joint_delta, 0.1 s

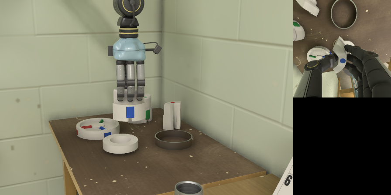R joints -2 39 -23 106 22 40 98, 685 -175 956, -1 0 -100, -66 -75 1, 20, tips 0 -21 175, 30 14 177, 0 22 177, -30 14 177. Torso joints 558. Camera -85 -903 1206, 74 63 -24, 65 -76 0

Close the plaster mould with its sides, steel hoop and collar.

R466485528522481484450485t500522490i500488495m500489497r500488496
